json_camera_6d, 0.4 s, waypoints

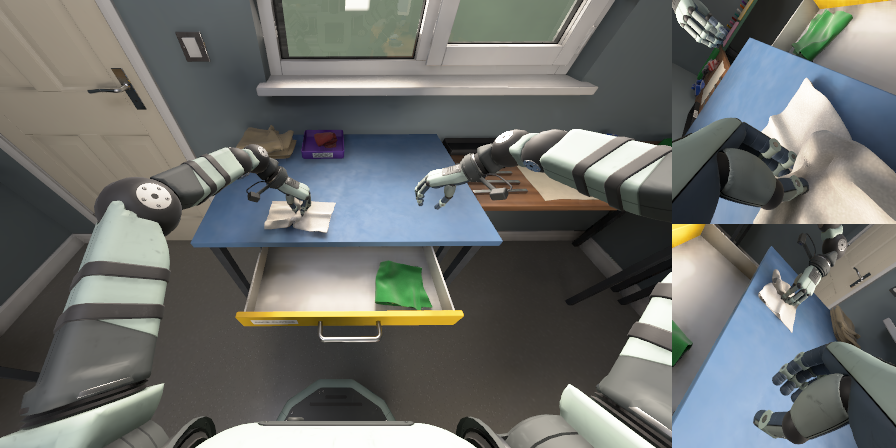R 246 -54 588, -5 65 76, -94 -29 19, 28, tips 13 19 105, 18 60 105, 3 59 106, -11 60 102. L -108 -39 689, 0 65 76, -100 0 0, 1, tips 12 -28 105, 21 -42 105, 4 -41 106, -11 -39 103. Base. Head 0 49. Camera 1327, 0 -66 -75
{"right": {"position": [0.246, -0.054, 0.588], "rotation": [-0.345, 0.701, -0.624, -0.937, -0.291, 0.191], "gripper": 0.028, "thumb": [0.013, 0.019, 0.105], "index": [0.018, 0.060, 0.105], "middle": [0.003, 0.059, 0.106], "ring": [-0.011, 0.060, 0.102]}, "left": {"position": [-0.108, -0.039, 0.689], "rotation": [-0.005, 0.761, -0.649, -1.000, -0.003, 0.004], "gripper": 0.001, "thumb": [0.012, -0.028, 0.105], "index": [0.021, -0.042, 0.105], "middle": [0.004, -0.041, 0.106], "ring": [-0.011, -0.039, 0.103]}, "base": [0.000, 0.000, 0.000], "head": [0.001, 0.849]}

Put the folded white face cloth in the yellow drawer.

{"right": {"position": [0.246, -0.054, 0.589], "rotation": [-0.345, 0.701, -0.624, -0.937, -0.292, 0.191], "gripper": 0.028, "thumb": [0.013, 0.019, 0.105], "index": [0.018, 0.060, 0.105], "middle": [0.003, 0.060, 0.106], "ring": [-0.011, 0.060, 0.102]}, "left": {"position": [-0.108, -0.047, 0.680], "rotation": [-0.006, 0.758, -0.652, -1.000, -0.004, 0.004], "gripper": 0.000, "thumb": [0.015, -0.050, 0.097], "index": [0.017, -0.031, 0.101], "middle": [0.004, -0.034, 0.102], "ring": [-0.011, -0.038, 0.103]}, "base": [0.000, 0.000, 0.000], "head": [0.002, 0.850]}
